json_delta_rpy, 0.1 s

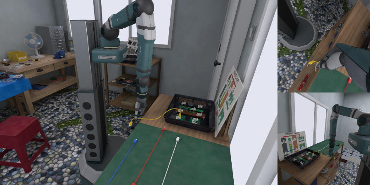R 255 -265 813, -29 -53 -80, 39 70 -60, 0, tips 16 41 125, 17 51 125, 6 45 65. Base. Camera 308 -1079 1358, -5 91 -42, 100 6 2

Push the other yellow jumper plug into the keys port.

{"arm": {"grip": 0.11, "thumb": {"thumb_x": 0.3, "thumb_y": -7.2, "thumb_z": 0.1}, "index": {"index_x": -0.9, "index_y": 8.5, "index_z": 0.5}, "middle": {"middle_x": 0.0, "middle_y": -0.2, "middle_z": 2.7}}}
